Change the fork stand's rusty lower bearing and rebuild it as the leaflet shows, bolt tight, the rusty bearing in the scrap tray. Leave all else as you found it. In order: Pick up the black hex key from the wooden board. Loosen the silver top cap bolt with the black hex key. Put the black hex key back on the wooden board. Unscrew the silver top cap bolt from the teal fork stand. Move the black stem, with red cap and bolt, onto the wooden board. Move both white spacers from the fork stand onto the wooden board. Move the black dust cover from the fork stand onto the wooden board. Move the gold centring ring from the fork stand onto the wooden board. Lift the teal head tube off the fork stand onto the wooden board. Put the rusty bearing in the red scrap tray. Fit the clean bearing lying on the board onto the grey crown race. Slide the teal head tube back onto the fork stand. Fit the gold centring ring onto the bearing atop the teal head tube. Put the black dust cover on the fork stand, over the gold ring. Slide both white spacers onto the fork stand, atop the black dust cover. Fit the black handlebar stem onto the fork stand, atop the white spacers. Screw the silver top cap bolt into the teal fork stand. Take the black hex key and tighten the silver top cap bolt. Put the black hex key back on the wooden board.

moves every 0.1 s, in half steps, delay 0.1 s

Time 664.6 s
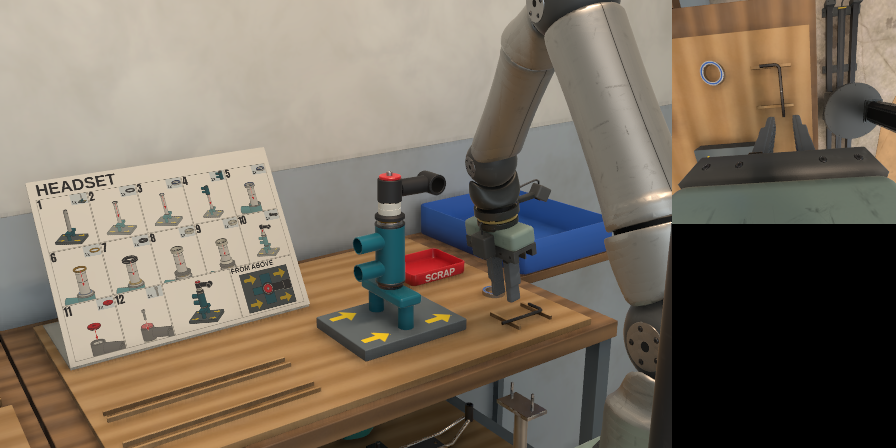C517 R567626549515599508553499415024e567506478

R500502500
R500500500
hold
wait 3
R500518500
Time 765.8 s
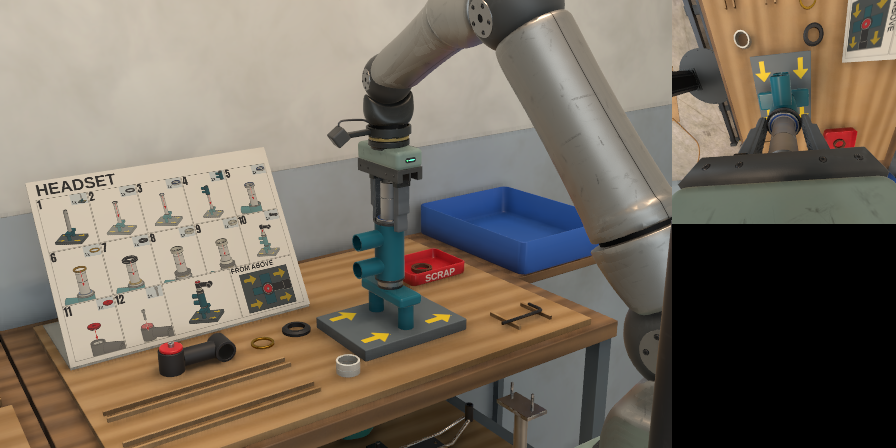C517 R520595551500600500448500585048e550508470

hold
hold
R500500500500500500514
hold
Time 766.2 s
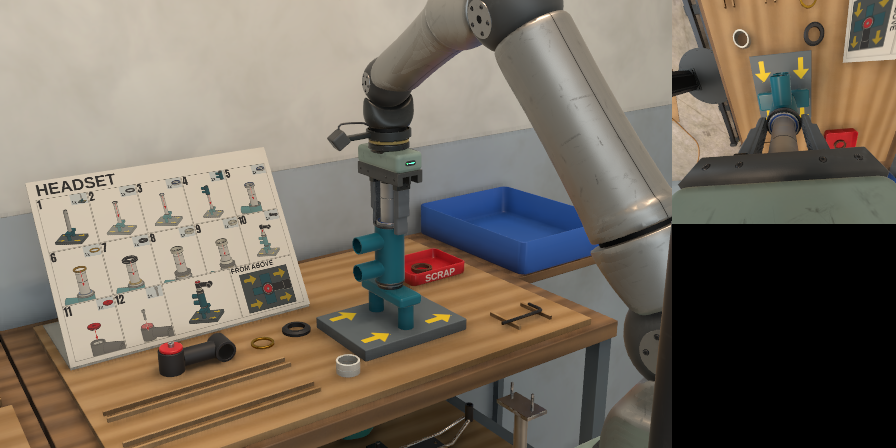C517 R520596551500600500447500585048e549508470

hold
hold
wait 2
R499480498
R493460498
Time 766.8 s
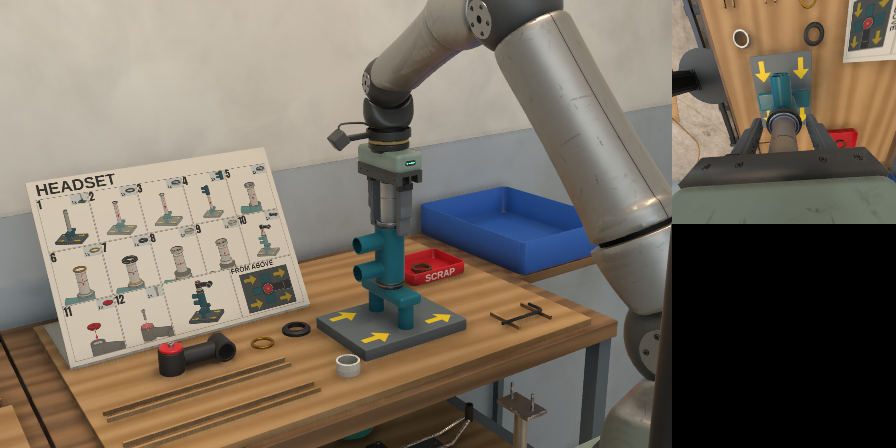C517 R520596551501600500448500585062e549508470

R467450493
R438460487
R415496481
R407536479
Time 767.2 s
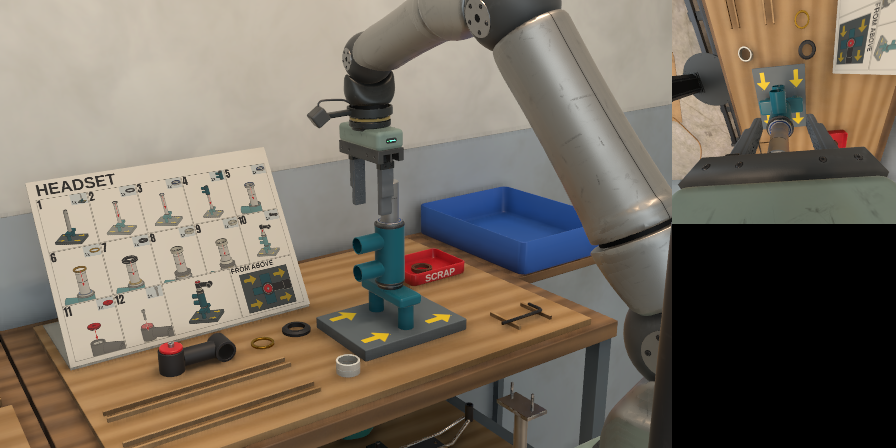C517 R510587549500600501447500585062e548508468

R403558480
R405562480
R407564479
R407566479
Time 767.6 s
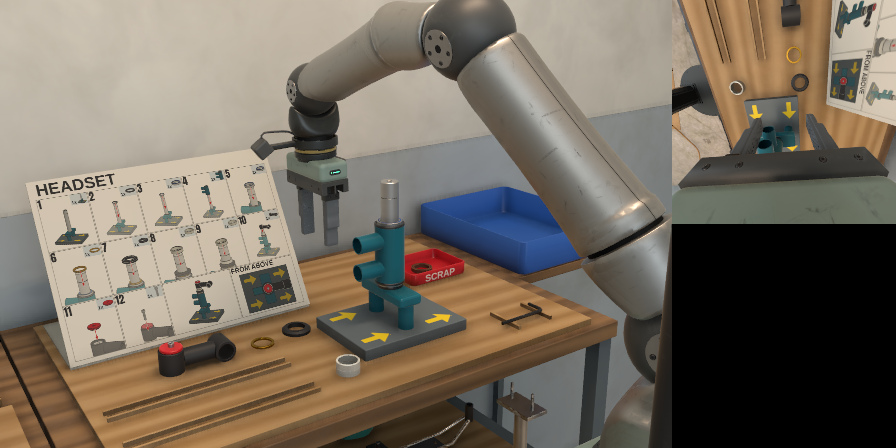C517 R489599544501600500448500585062e537515470

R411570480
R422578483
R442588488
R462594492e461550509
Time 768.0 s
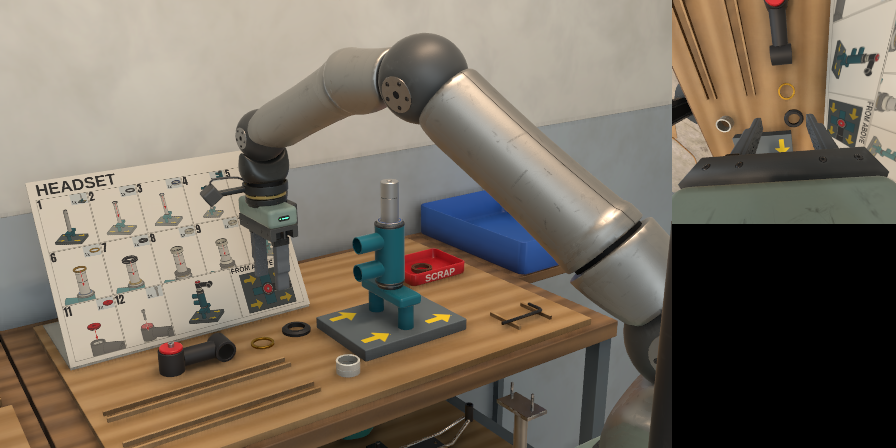C517 R471616540501600500447500585062e525527473

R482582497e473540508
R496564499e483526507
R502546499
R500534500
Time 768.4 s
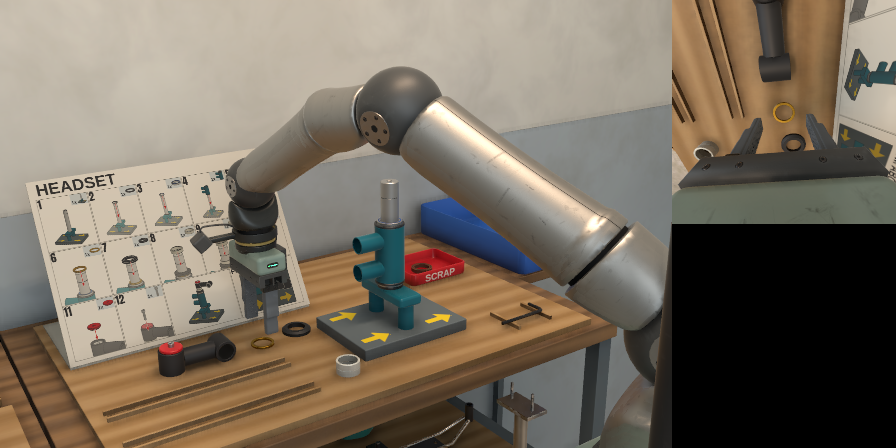C517 R467632539501600500447500585062e519536475

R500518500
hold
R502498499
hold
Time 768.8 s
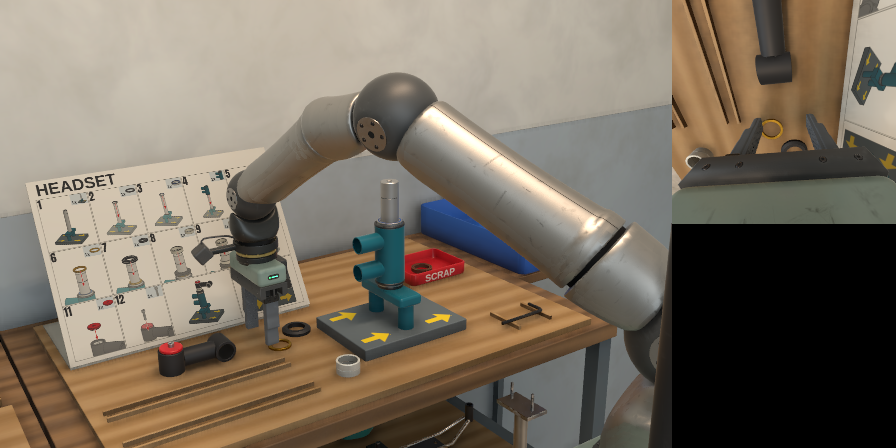C517 R467636539500600500447500585062e518538475

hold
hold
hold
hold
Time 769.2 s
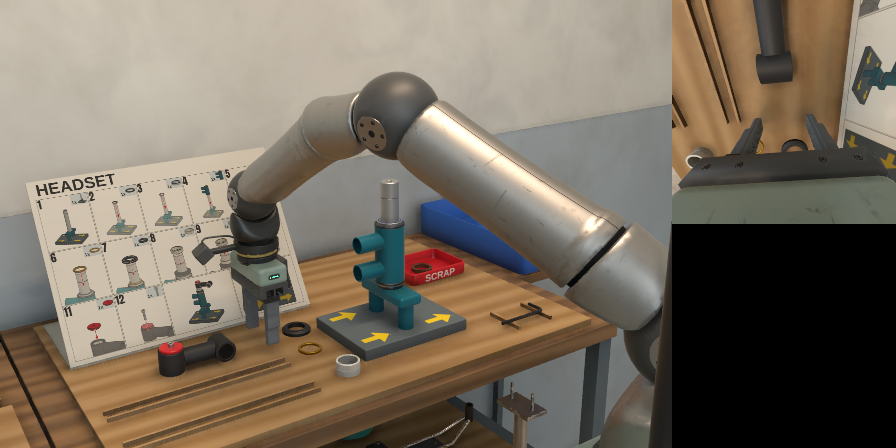C517 R467636539500600500447500585062e518538475

hold
R510486497
R525474493
R554476484
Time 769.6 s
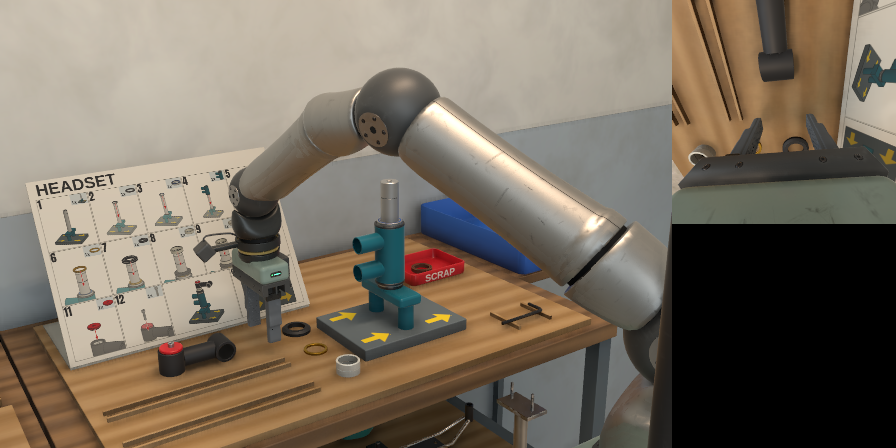C517 R469633539500600500447500585062e519536475

R577488478
R584498474
R574508476
R544520487
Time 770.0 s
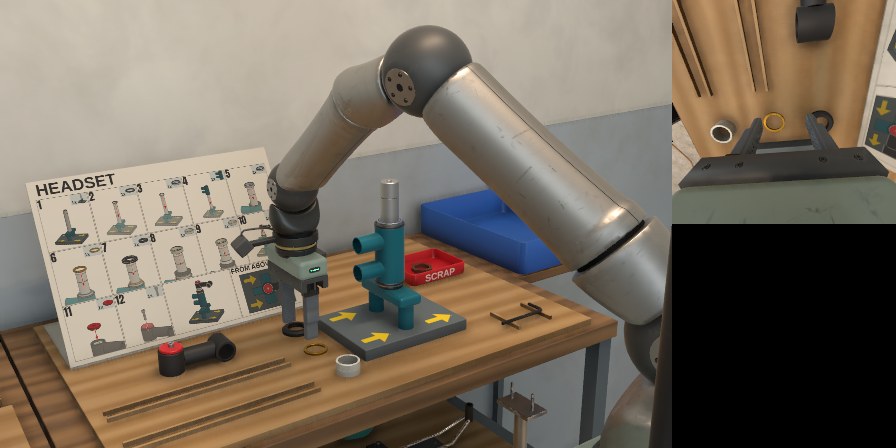C517 R485632534500600501447499585062e526525471

R513524496
R500518500
R500506500
hold
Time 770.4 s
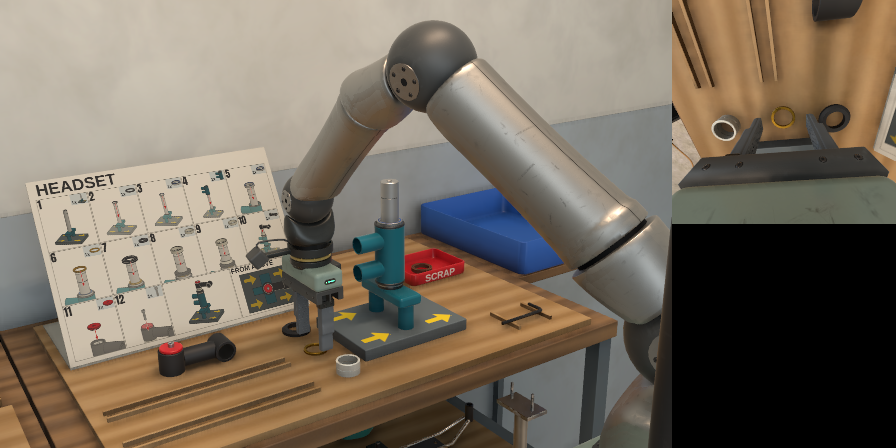C517 R489636533500600500447500585062e527524471

hold
R502514499
R504526499
R502520499
hold
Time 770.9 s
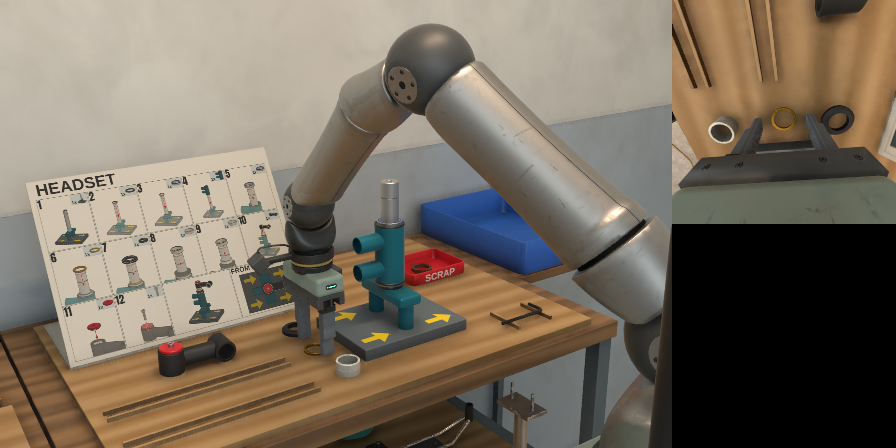C517 R489638533500600500447500585062e527525472

R500500500
hold
R500500500498500501464
hold
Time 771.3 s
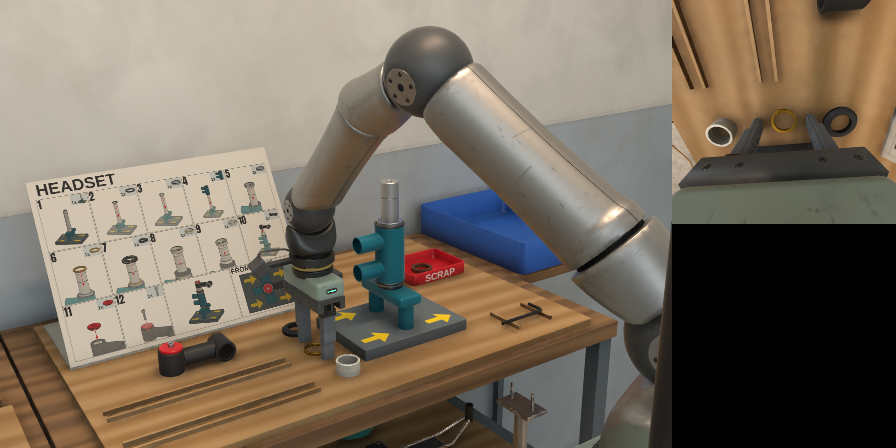C517 R489639533500600500447500585059e527525472

hold
hold
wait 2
R500478500
R500454500
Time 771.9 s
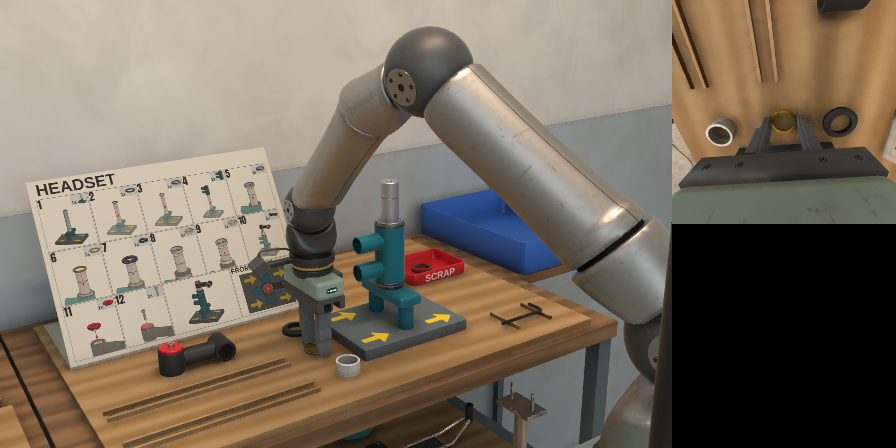C517 R489639533500600500447500585036e527525472

R500426500
R500404500
R504388501
R508382506
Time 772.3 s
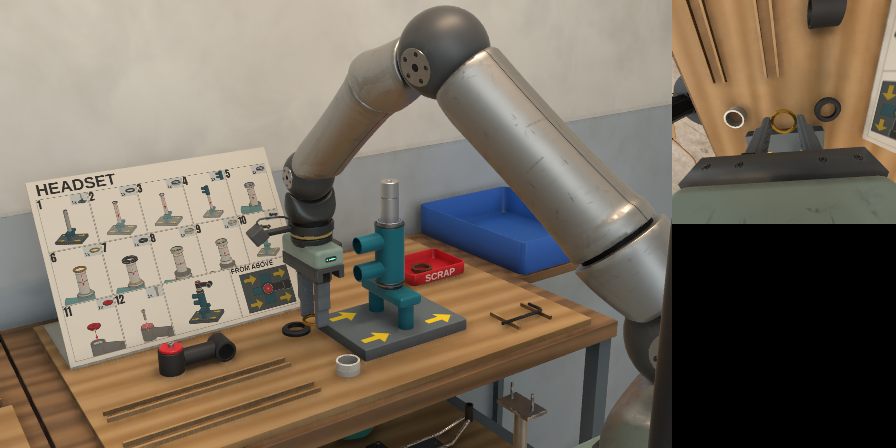C517 R489624533500600500447500585036e531518468

R520384513
R533386520
R548394528
R558402533
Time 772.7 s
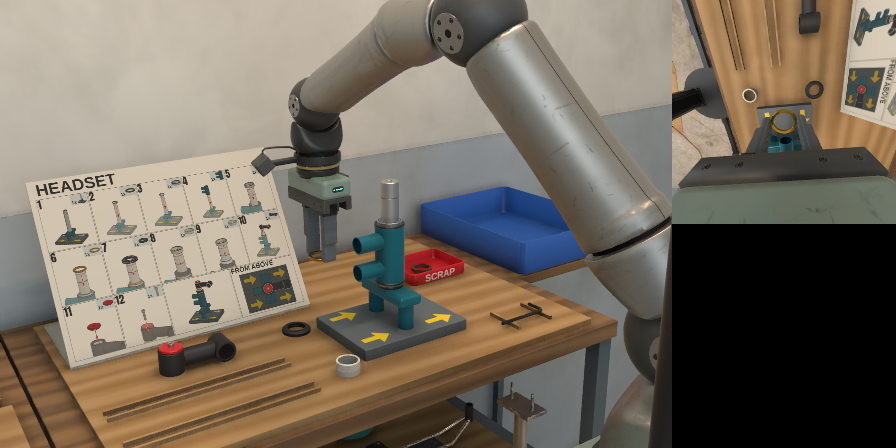C517 R494598535500600500447500585036e540510464

R565408539
R570412542
R573418543
R570430542
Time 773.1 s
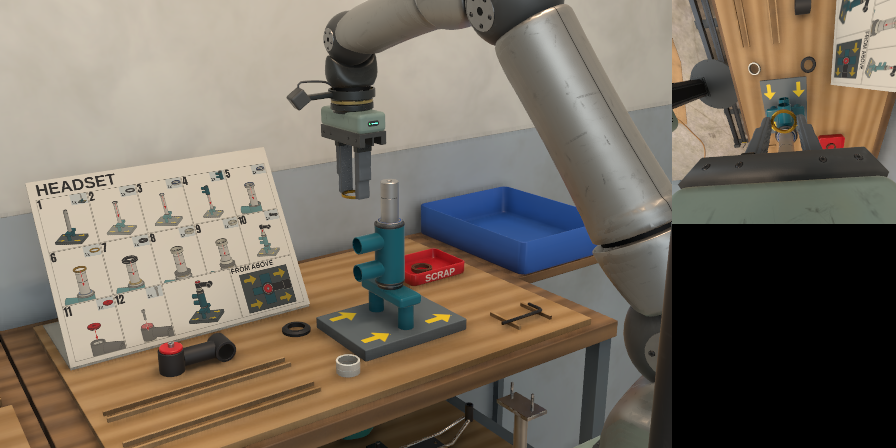C517 R508577544500600500447500585036e549506464

R553474531
R530520516
R510536507
R503530503
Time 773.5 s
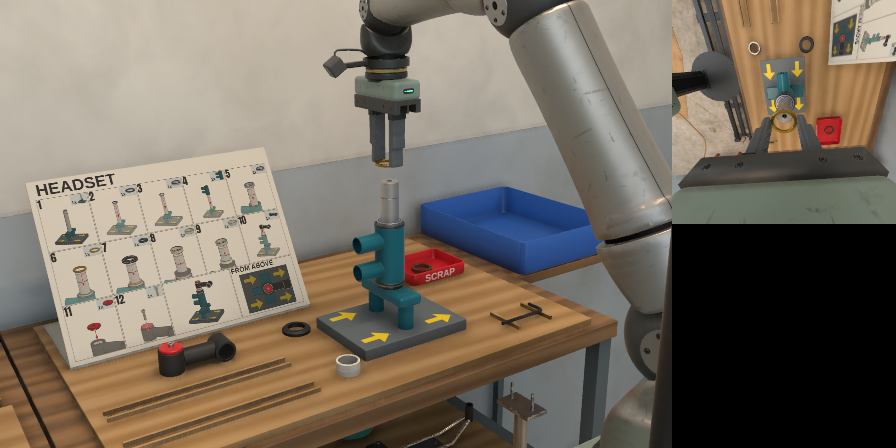C517 R519570550500600499447501585036e553505467

R500516500
hold
R499500498
hold
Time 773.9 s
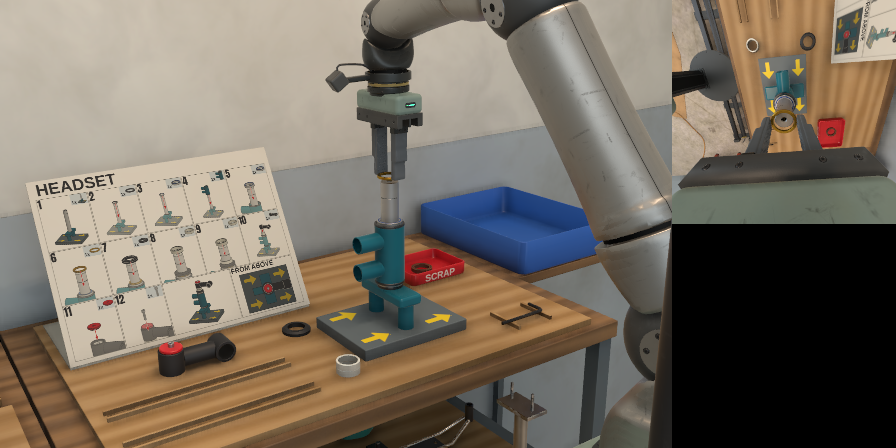C517 R520574551500600499447501585036e552505467

R500502500
R500508500
R498516501
R498520501
